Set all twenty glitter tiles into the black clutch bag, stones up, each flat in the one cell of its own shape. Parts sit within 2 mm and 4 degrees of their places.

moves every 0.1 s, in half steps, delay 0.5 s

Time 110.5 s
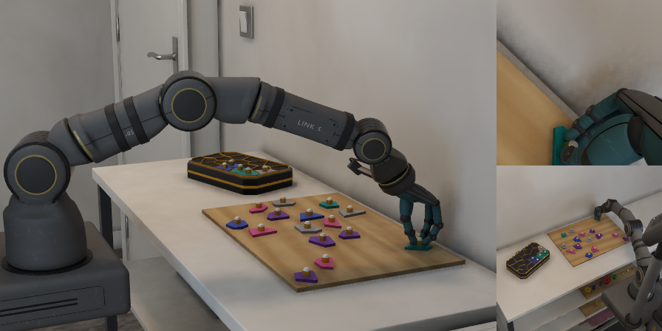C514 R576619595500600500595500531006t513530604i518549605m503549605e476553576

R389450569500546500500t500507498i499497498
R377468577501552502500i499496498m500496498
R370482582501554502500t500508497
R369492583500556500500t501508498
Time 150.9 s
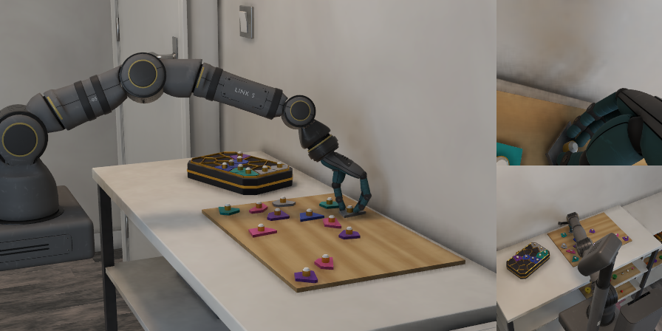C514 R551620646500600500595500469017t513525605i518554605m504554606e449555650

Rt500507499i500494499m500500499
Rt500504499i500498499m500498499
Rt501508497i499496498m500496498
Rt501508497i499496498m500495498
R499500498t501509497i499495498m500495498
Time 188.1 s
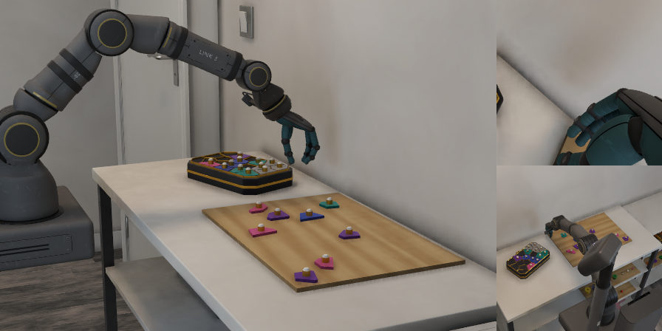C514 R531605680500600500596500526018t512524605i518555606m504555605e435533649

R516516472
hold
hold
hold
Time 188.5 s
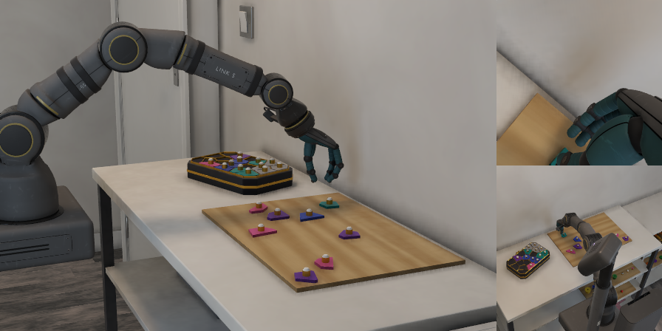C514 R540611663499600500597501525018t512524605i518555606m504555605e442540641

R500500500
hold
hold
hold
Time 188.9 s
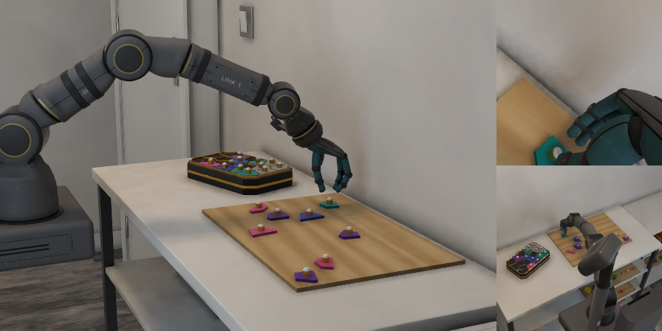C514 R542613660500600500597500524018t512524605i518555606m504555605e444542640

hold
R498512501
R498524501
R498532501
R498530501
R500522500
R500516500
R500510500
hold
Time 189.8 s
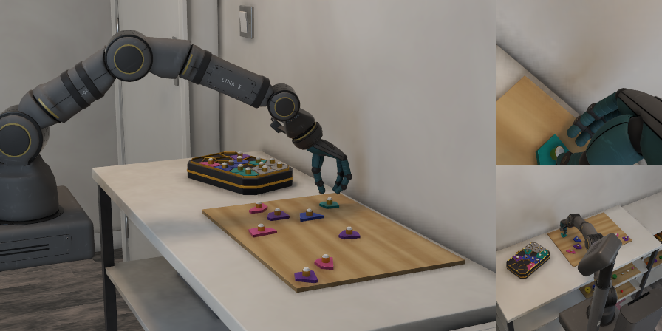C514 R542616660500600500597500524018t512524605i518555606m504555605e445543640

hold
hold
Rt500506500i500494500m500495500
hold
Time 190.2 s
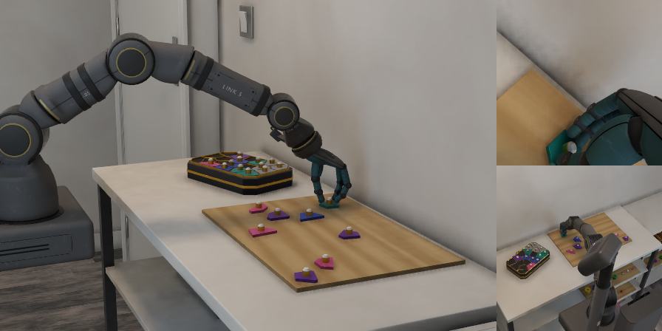C514 R542620660500600500597500524018t512524605i518555606m504555605e445544640

R502500499t500507500i500494500m500495500
Rt500507500i500494500m500499500
Rt500507499i500498499
Rt501505498i500497499m500498499
R499502498t501508497i499495498m500496498
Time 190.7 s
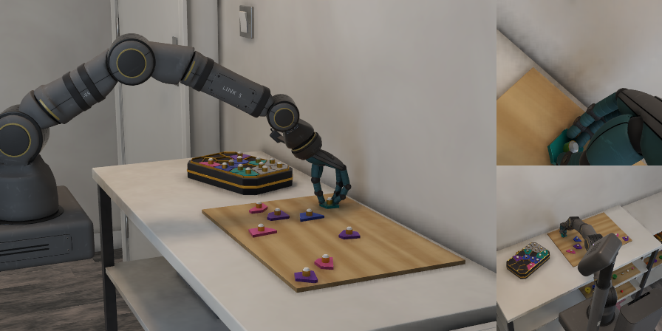C514 R542620660500600500597500524012t512527605i518551606m504552606e445544640

Rt501505497
R500496500t501505498
R500486500i500496499
R495470507499502498500i500497499
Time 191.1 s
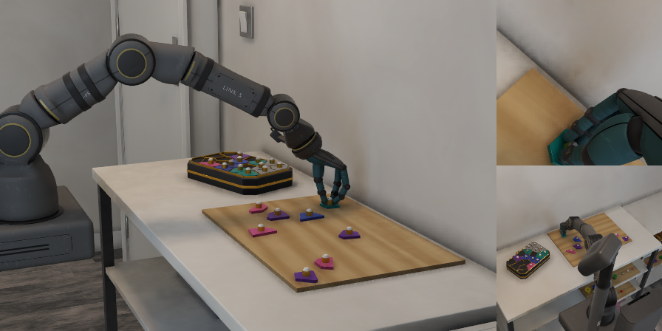C514 R542620660500600500597500524007t512531605i518549606m504551606e445544640

R487454516499506498500
R472444535500514500500
R456434554500520500500
R441438573498526501500
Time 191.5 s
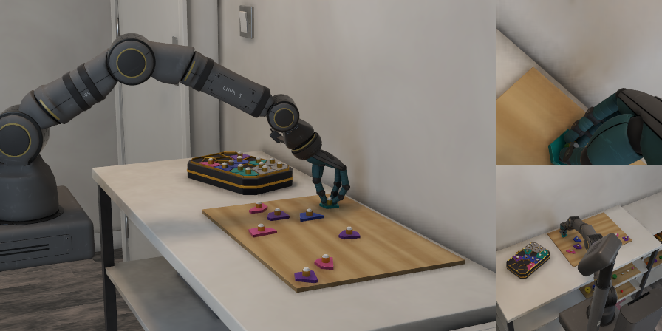C514 R542619660500600501597500524006t513530604i517547606m504550605e445544640

R428450589498532501500
R421468600500536500500
R418482605500540500500t500507498i500496498
R416492606500540500500t500508498
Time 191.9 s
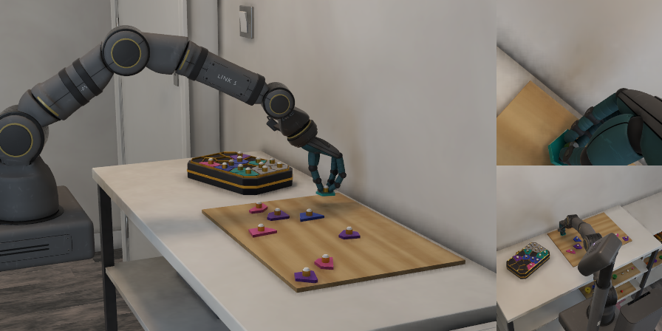C514 R539611665500600500598500518006t513530604i518547606m504550605e440538644

R415496608500540500500
R415500608498540501500
R415500608498540501500
R421500600500536500500
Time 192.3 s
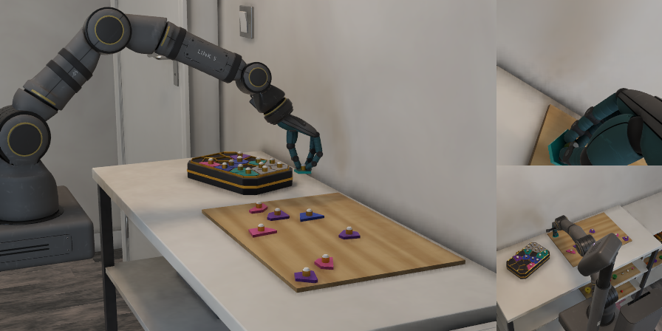C514 R526605680500600500600500499006t513530604i518547605m504550605e429531658

R430502588500532500500
R444506571500526500500
R459512551500520500500t499505498i499498499
R475514533500512500500
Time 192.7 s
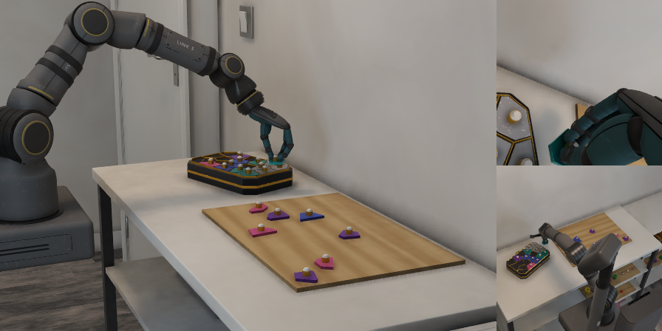C514 R512604698500600500597500476005t513531605i518547605m504550605e418532671

R487510516
hold
hold
hold
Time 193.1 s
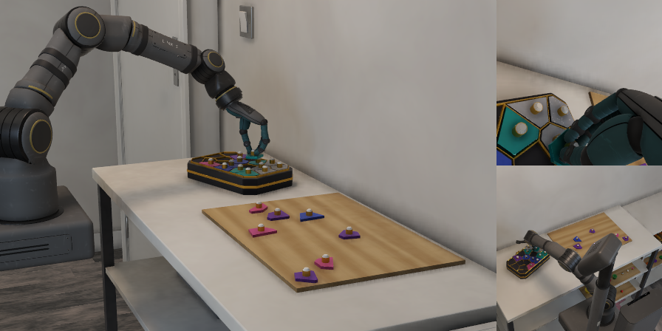C514 R502605711500600500592500461006t512531605i518547605m504550605e413535678

hold
hold
hold
R502498496
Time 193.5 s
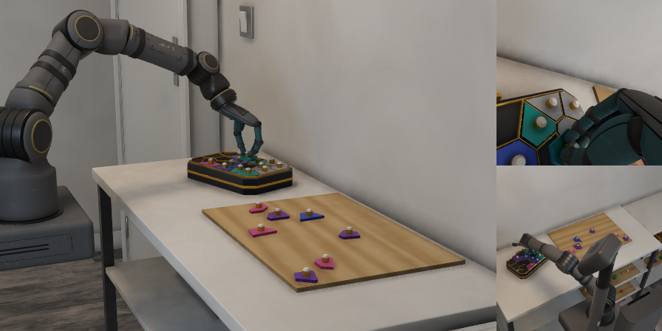C514 R500607713500600500591500459006t512530604i517547605m504550605e412536680

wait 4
R500508500
R500518500
R500524500
R500522500
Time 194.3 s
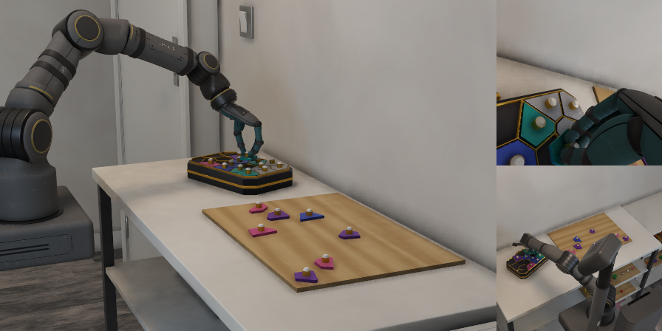C514 R500606713500600500591500459006t512530604i517547605m504550605e412536680

R500518500
R500516500
R502512499
R502508499t501506499i500498500
hold
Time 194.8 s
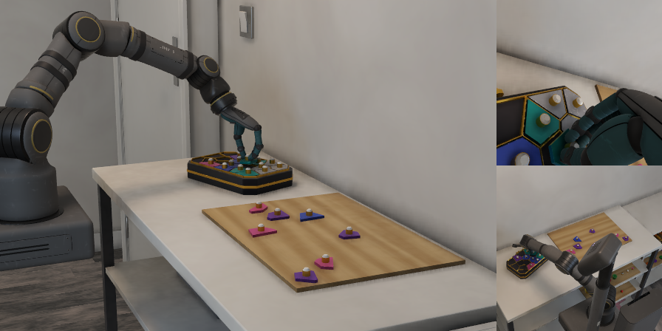C514 R500610713500600500591500459006t512530604i517547605m504550605e413537680

hold
hold
hold
Rt500503499i500499499m500499499
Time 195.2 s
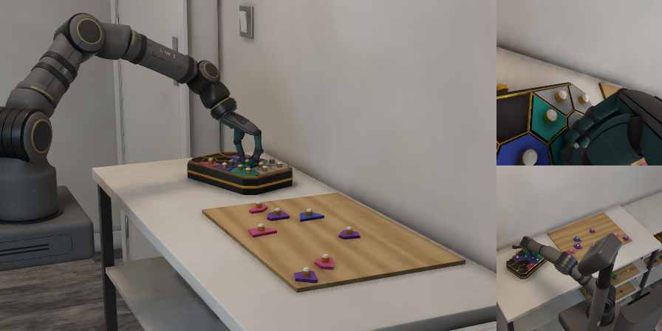C514 R500612713500600500591500459006t512530604i517547605m504550605e413538681

R500498497t499500500i500499500m500499500
Rt500499500i500501500m500501500
Rt500498500i500502500m500502500
Rt500498500i500503500m500503500
R502496499t500497500i500504500m500503500
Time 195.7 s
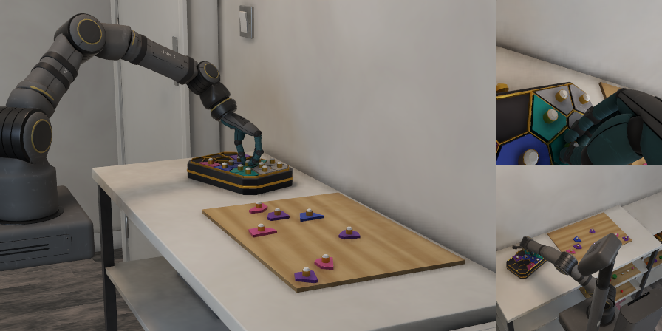C514 R500612713500600500591500459006t512531605i518548605m504550605e413538681

R502484499t500495500i500505500m500504500
R502468496m500501500
R507458484t501498500i500502500
R515458465
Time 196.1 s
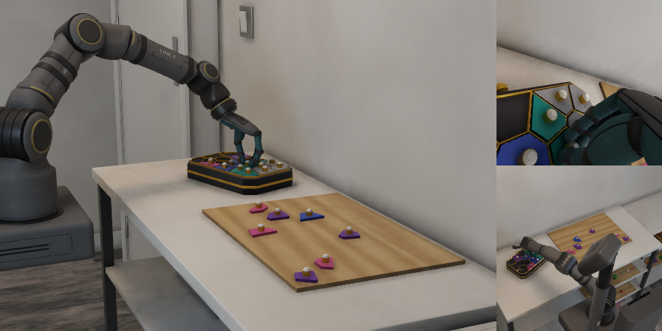C514 R500612713500600500591500459009t512529605i518549605m503552605e413538681

R527470437500502500500
R538484410
R548492384
R556498365
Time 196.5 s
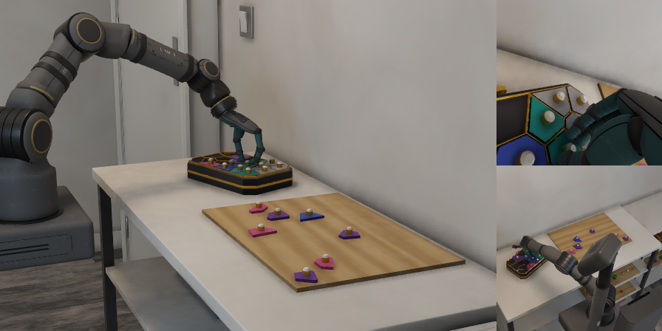C514 R500609713500600500591500459018t512524605i518554605m503555605e413537680

R560498354500502500500
R561498353
R561498353500502500500
R560502351
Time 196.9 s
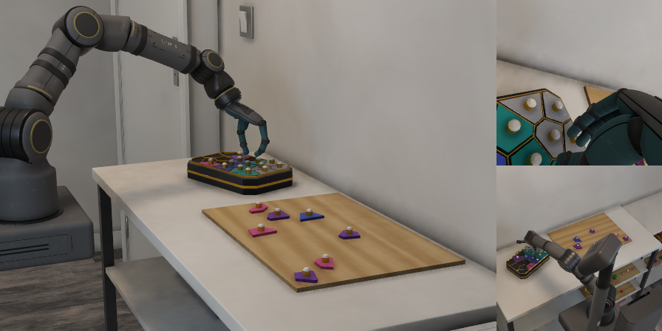C514 R505605703500600500591500458018t513524605i518554605m503555605e414533675

R561516350500502500500
R561530353
R556540365500502500500
R548540384
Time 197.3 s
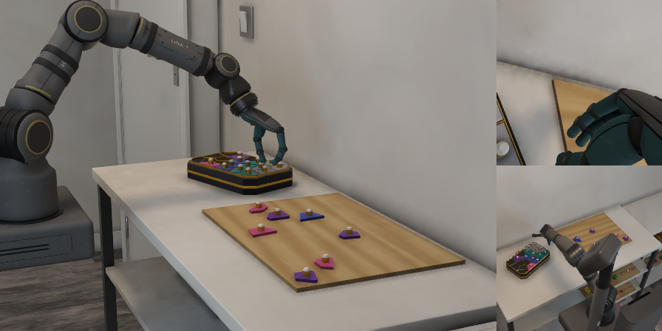C514 R514604680500600500591500458018t513524605i518554605m503555605e420530667

R535534413499502498500
R523526440
R512516467
hold
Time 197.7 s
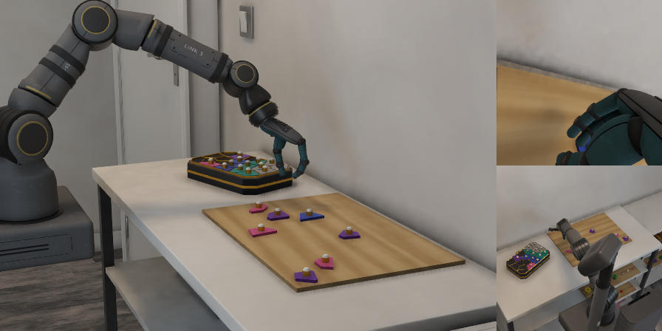C514 R524607655500600500590500457018t513524605i518554605m503555605e428531658

hold
R502500499
hold
hold
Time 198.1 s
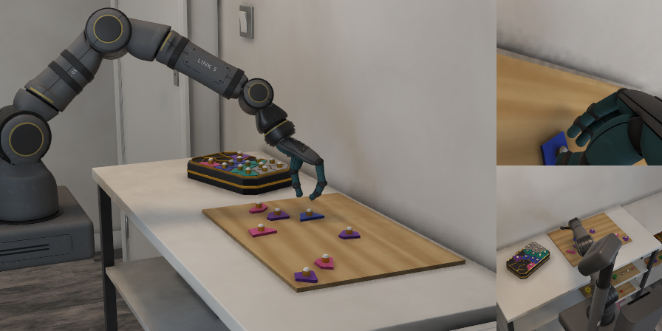C514 R530613641500600500590500456018t513524605i518554605m503555605e434534654

R500512500
R500524500
R501532502
R501530502
R500522500
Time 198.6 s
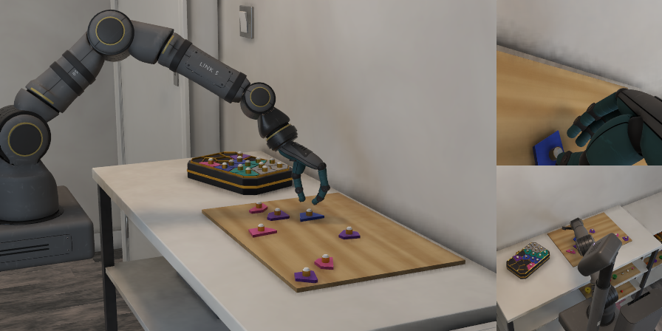C514 R531613640500600500590500456018t513524605i518554605m503555605e434534654

R500516500
hold
R502504499
hold
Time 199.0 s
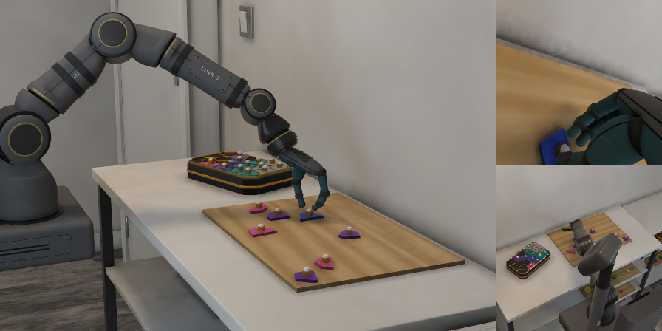C514 R531618640500600500590500456018t513524605i518554605m503555605e436536655

Rt500500499
hold
hold
hold
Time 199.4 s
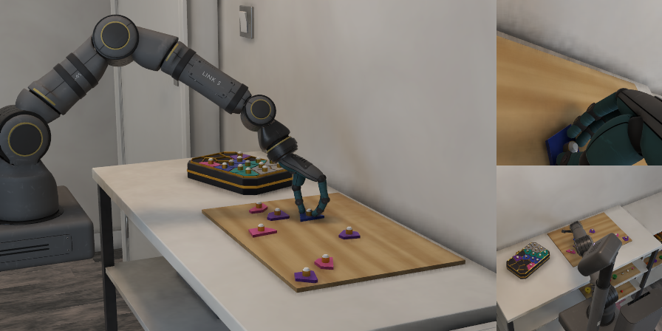C514 R531620640500600500590500456018t513524605i518554605m503555605e436537655

R500500500
R498502501
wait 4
Rt500502501i500497500m500496500
Rt500504501i500495500m500495500
Rt500504500m500495500
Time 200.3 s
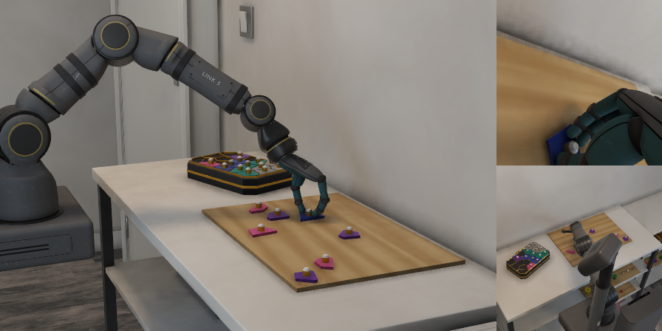C514 R531620641500600500590499456017t513524604i518554605m503555605e436537655

Rt500506500i500494500m500494500
Rt500507500i500494500m500499500
Ri500494500
Rt500502499i500498499m500498499
Rt500506497i499496498m500495498
R502500499t501508497i499495498m500494498
R502492499
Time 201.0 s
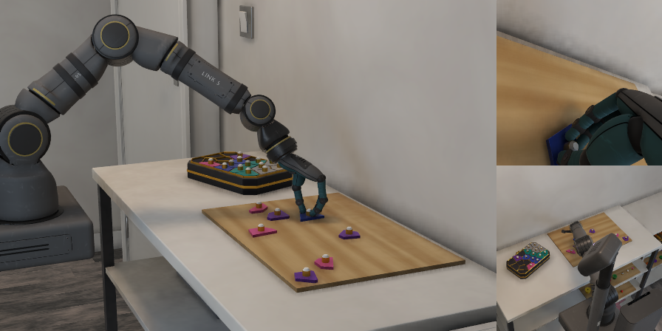C514 R531620641500600500590500456008t513528605i518549606m503549606e436537655

R500480503500498500500
R496462514500490500500t500505499i500497499m501497499
R488448533500480500500
R481438559501466502500
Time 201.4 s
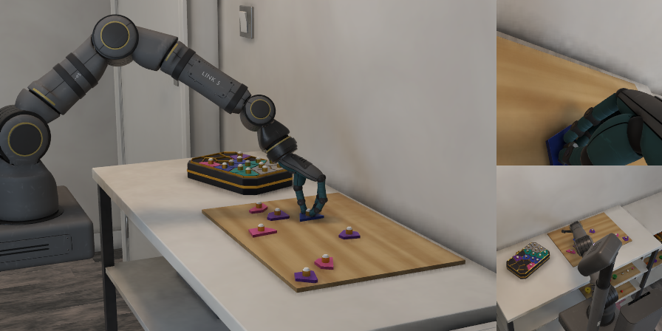C514 R531620641500600500590500456006t513529605i518547606m503549606e436537655

R474436583501450502500t500506498
R467444606500436500500
R464458621500426500500
R462476631500422500500t500507498
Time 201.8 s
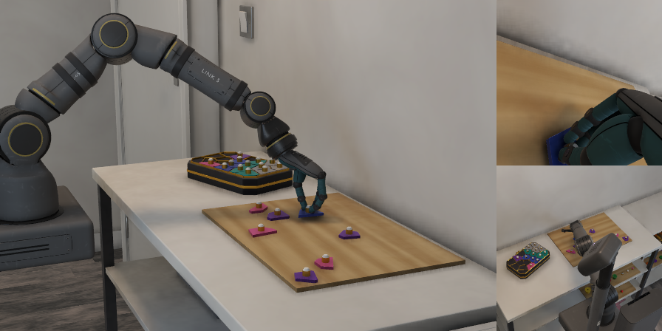C514 R530616642500600500591500458006t513529605i518546606m503548606e434534654

R460488635501420502500t500508498
R459496636501420502500i500496498
R457498635501420502500
R459500636503418500500
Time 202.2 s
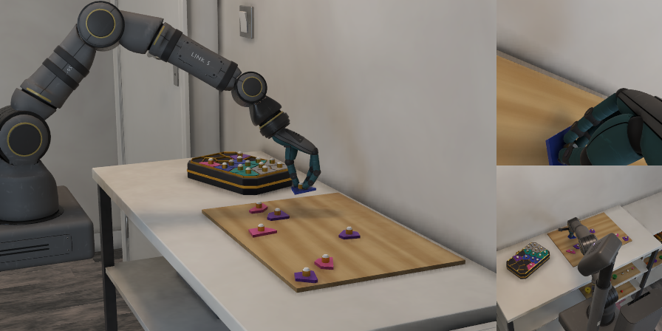C514 R526606656500600500599500486006t513529605i518546606m504549606e427527650

R460500635503418500500
R460498635503418500500
R460500635503418500500
R460500635501418502500
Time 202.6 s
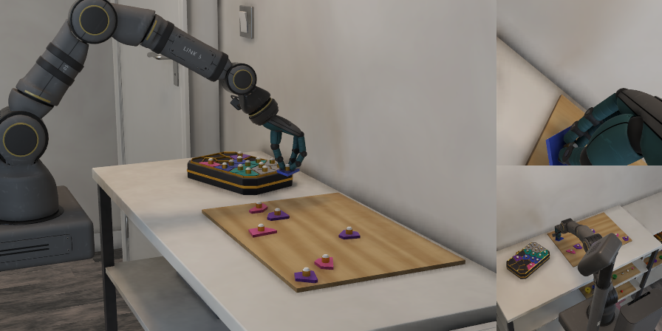C514 R520604675500600499597500525006t513530605i518547606m504549606e426526646

R460500632501422502500
R465502619501430502500
R468506600503440500500
R478512574503454500500t500507498i499497499m500496498
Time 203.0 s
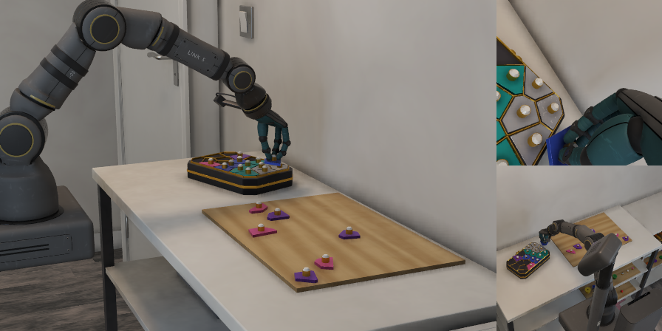C514 R512604700500600499572501570005t513530605i518546605m504549606e433530644

R485514551503468500500t500505498i499498499
R491512528
Rm500497499
hold
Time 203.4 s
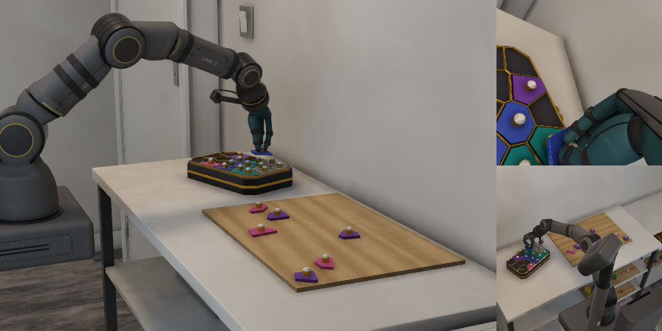C514 R507604719500600499540501592005t513530605i518546605m504549606e439537648

hold
R502498499500500500500
hold
hold
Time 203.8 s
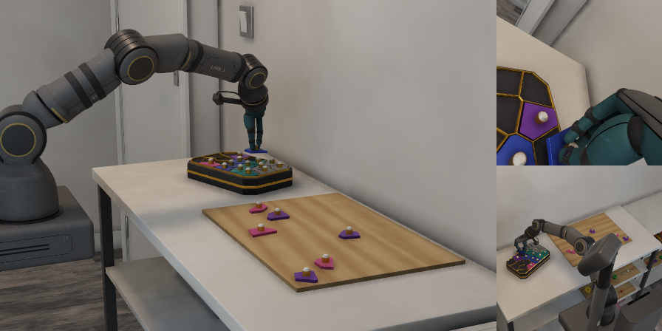C514 R503606729500600500519500598006t513529605i518546605m504548605e443545653

R500500497500498500500
R500508497500492500500
R497516497500486500500
R499522498500484500500
R499522498500488500500
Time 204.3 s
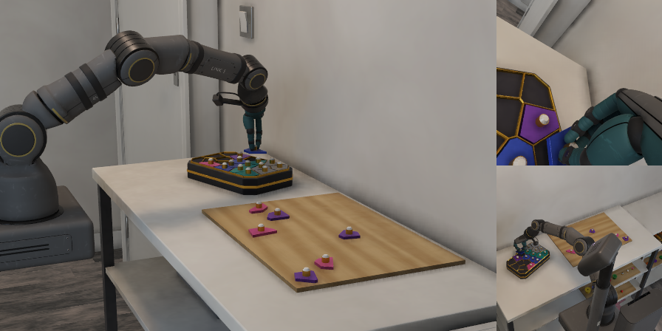C514 R503607730500600500518500598006t513529604i518547605m503548606e444545653

R499518498
R499514498
R499510498
R502506499t499506499i500498500
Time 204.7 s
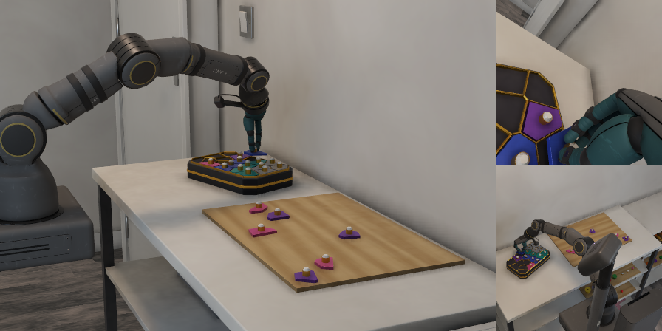C514 R503609730500600500512500599006t513529604i518547605m503548606e445547653

R502504499
hold
hold
hold
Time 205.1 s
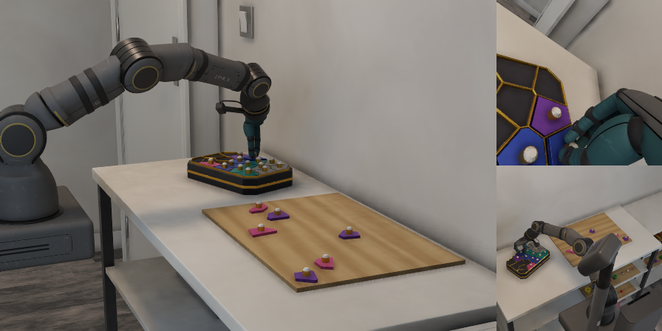C514 R503612730500600500509500600006t513529604i518547605m503548606e446549653

Rt499503499i500499499m500498499
R500498500t500499500i500500499m500499500
Ri500501500m500501500
Rt500498500i500502500m500502500
Rt500498500i500503501m500503500
R500496497t500497500i500503500m500504500
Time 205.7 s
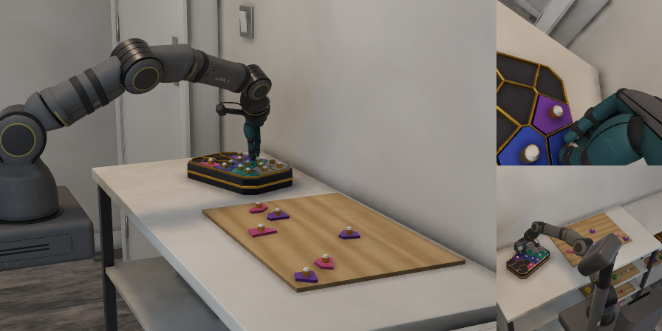C514 R503612730500600500509500600006t513529605i518547606m503549606e446549653

R500482497t500496500i500506500m500505500
R501468494m500503500
R502458483t500499500
R505458465t500500499i500501500m500500499
R508470434500498500500
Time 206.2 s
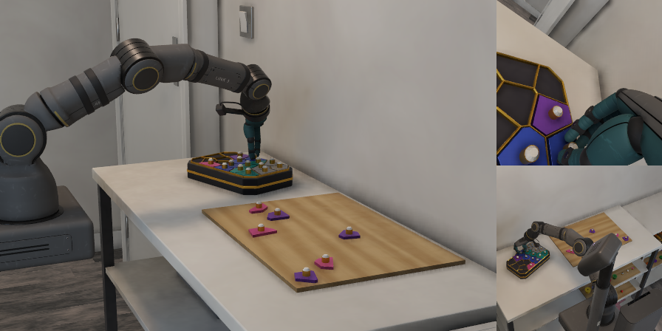C514 R503612730500600500509500600010t513527605i518549605m503550606e446549653

R511482406500496500500
R516494379
R517496362500496500500
R519498351500496500500
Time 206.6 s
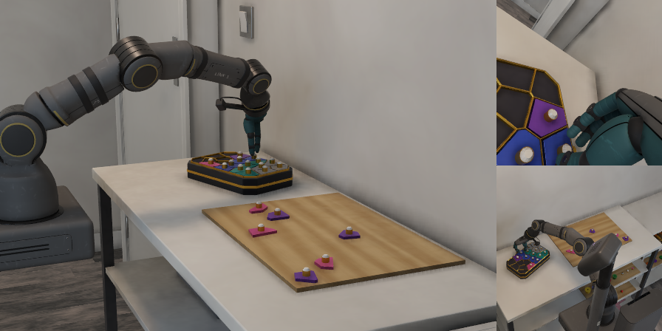C514 R503607728500600500509500600018t513524605i518554605m503555606e445547652

R518498347498496501500
R519500346498494501500
R519500346
R519500346500496500500
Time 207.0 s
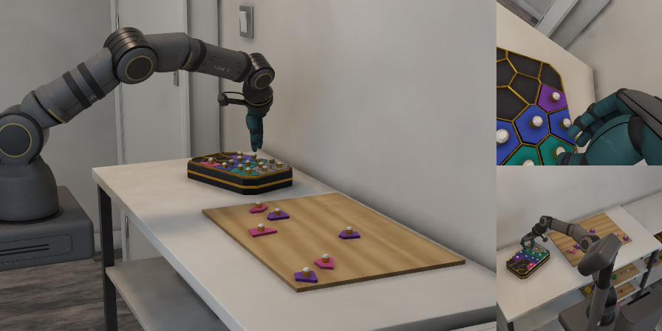C514 R505604713500600500508500600018t513524604i518554605m503554605e443541640

R518502347498496501500
R519516348498494501500
R520530350
R517540362500496500500
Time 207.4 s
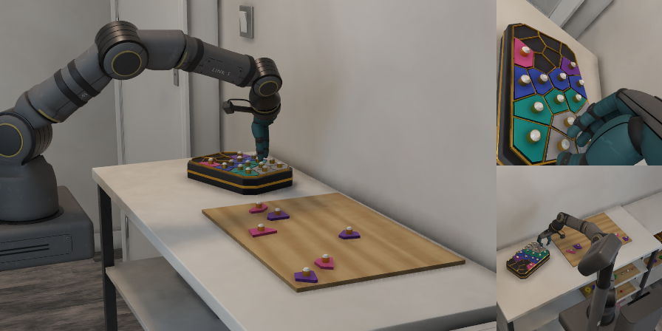C514 R508604688501600500505500600018t513524604i518554605m503554605e441539628

R514540381
R509536413500498500500
R508528440498498501500
R504516466
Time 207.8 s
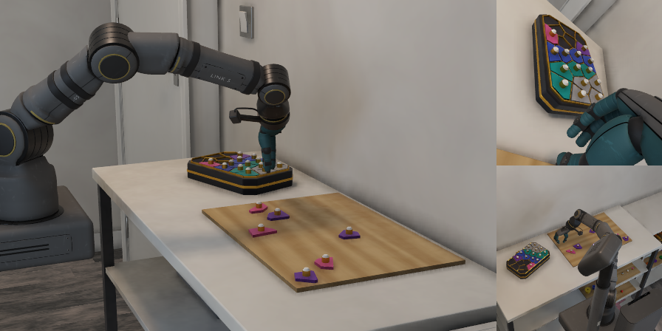C514 R512605663500600500502500600018t513524604i518554605m503554605e440541618

R503508485
hold
hold
hold
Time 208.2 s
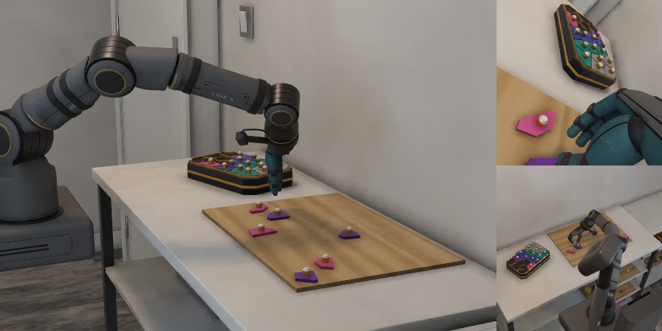C514 R514612644500600500501500600018t513524604i518554605m503554605e441546612

hold
hold
R498512501
R498524501
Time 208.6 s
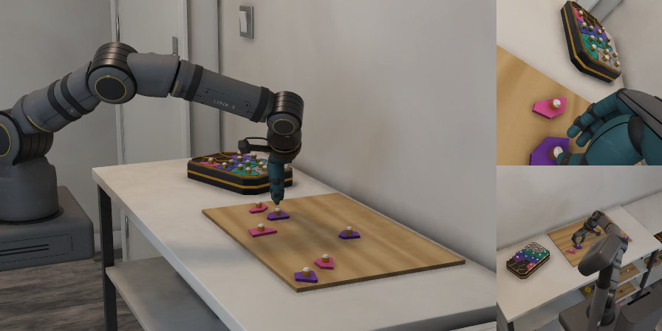C514 R514613641500600500500500600018t513524604i518554605m503554605e442547611

R497530500
R497528500
R500522500
R500516500
R500510500
hold
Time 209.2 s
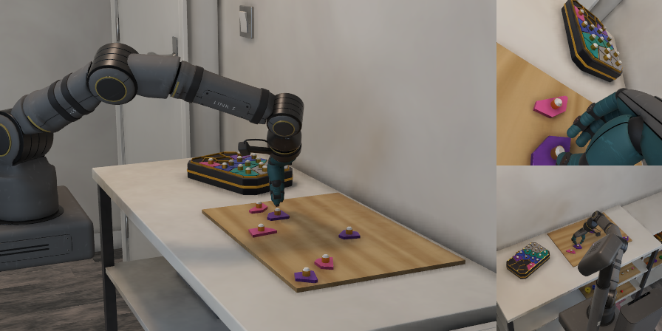C514 R514616641500600500500500600018t513524604i518554605m503554605e442548611

hold
hold
Rt500504500i500495500m500496500
hold
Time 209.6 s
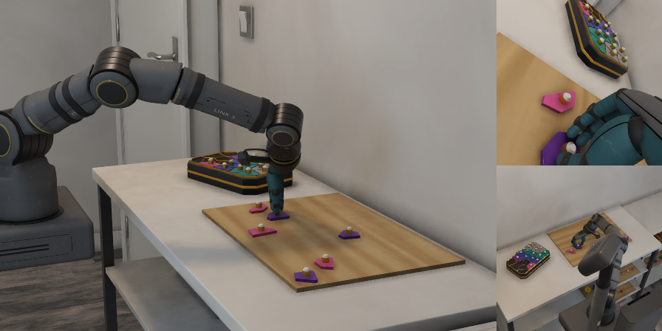C514 R514619641500600500501500600018t513524604i518554605m503554605e443549611

Ri500495500m500496500
Rt500504500i500494500m500495500
Rt500499500i500494500
Ri500494500m500495500
Rt500502500i500497499m501500500
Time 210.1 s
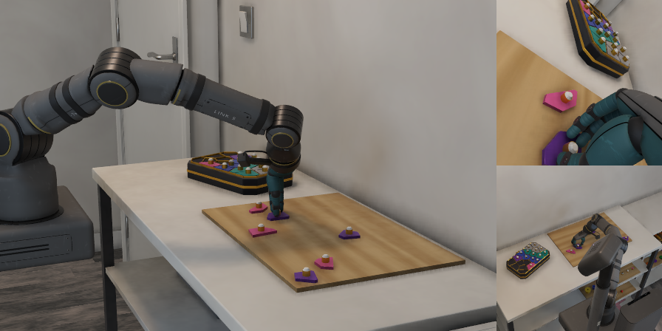C514 R514620641500600500501500600013t513526604i518551606m503552605e443549611

Rt500508498i499497498m500500499
Rt500508498i500499498
Ri500498499m500499499
R501494502m500498500
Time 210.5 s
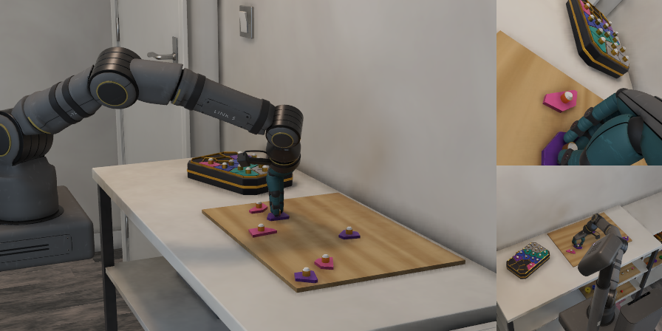C514 R514620641500600500501500600008t513526605i518546606m503548605e443549611

R500484500
R498470510502504499500m500497499
R495456525502510499500
R487444551500520500500
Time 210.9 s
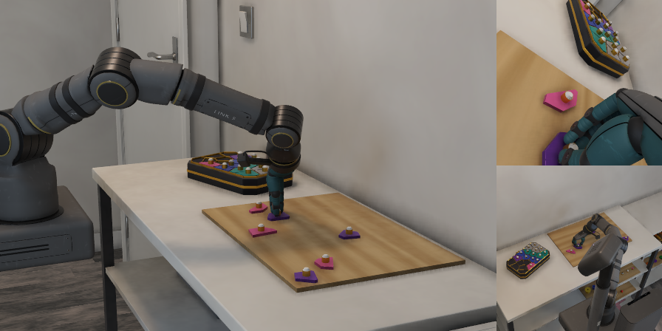C514 R514620641500600500501500600006t513528604i518546605m503549605e443549611

R483434581500532500500
R474438608500544500500e451422535
R469450633501554502500i499498499m501496498e445420547
R463468648501560502500i499498499e449426561
